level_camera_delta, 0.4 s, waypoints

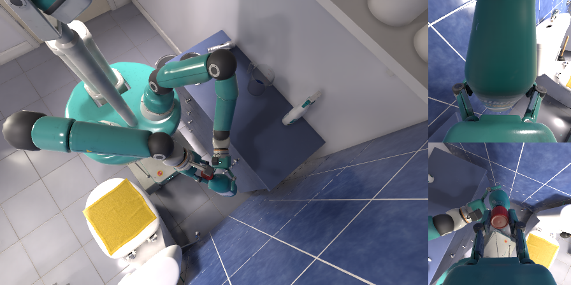R 31 718 89, 55 81 -21, -40 4 -92, 34. L 101 874 51, 2 27 -96, -92 39 8, 82. Camera 1028, 8 96 27, 100 -8 0

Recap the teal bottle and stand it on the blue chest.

R506508498498500497466 L500499500500500500491
